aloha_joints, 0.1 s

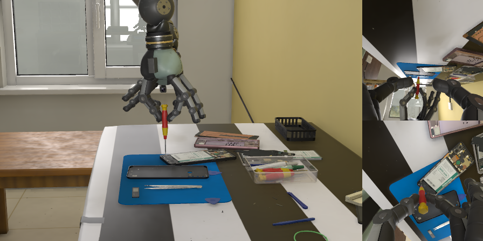R joints 94 -12 -118 104 -64 -7 -133, 338 91 801, 7 -2 -100, 93 -36 8, 5, tips 0 -13 144, 23 78 145, 0 10 146, -23 78 145. L joints 76 80 -120 112 -29 24 -63, 347 263 786, 0 -71 -70, 100 0 0, 29, tips 0 25 129, 23 -102 129, 0 -22 131, -23 -103 129. Torso joints 729. Base. Camera 307 -1061 1051, 6 97 -22, 100 -6 0
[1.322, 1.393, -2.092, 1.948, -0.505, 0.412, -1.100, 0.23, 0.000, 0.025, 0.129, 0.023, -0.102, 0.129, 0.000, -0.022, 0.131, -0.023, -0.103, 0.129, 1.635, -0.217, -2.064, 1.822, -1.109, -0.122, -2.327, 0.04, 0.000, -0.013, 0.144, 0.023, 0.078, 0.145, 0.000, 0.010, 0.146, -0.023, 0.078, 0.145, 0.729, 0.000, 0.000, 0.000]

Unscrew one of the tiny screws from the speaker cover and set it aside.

[1.322, 1.393, -2.092, 1.947, -0.505, 0.412, -1.100, 0.23, 0.000, 0.025, 0.129, 0.023, -0.102, 0.129, 0.000, -0.022, 0.130, -0.023, -0.102, 0.130, 1.679, -0.217, -2.107, 1.850, -1.029, -0.114, -2.698, 0.00, 0.000, 0.005, 0.134, 0.023, 0.078, 0.145, 0.000, -0.019, 0.130, -0.023, 0.078, 0.145, 0.728, 0.000, 0.000, 0.000]
